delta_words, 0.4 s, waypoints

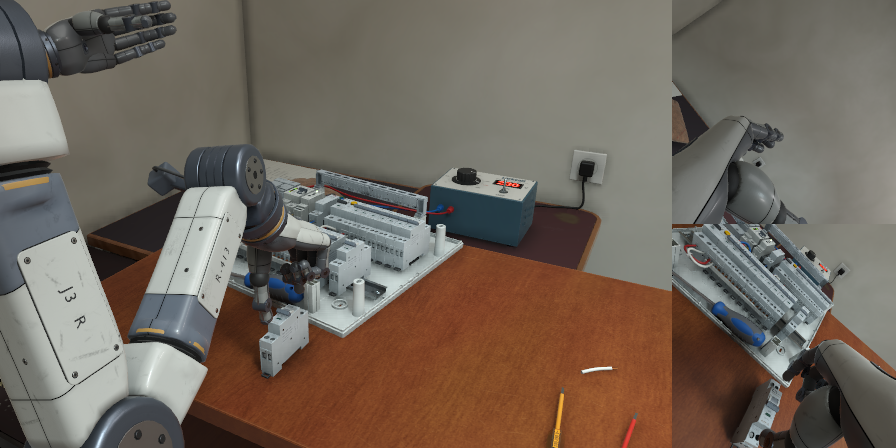R -65 386 634, 0 100 1, 48 -1 88, 38, tips 15 10 124, 15 83 125, 6 44 74, -10 40 66, -21 39 60. L -242 79 842, 98 -17 3, 3 3 -100, 96, tips 15 12 123, 21 -106 124, 4 -106 125, -13 -107 122, -28 -104 102. Camera 473, 0 41 91, 100 0 0

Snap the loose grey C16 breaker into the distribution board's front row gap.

R down 22 near 1 tipaway 0 close 1t500499500i500500500m500500501r500500500l500500500 L right 0
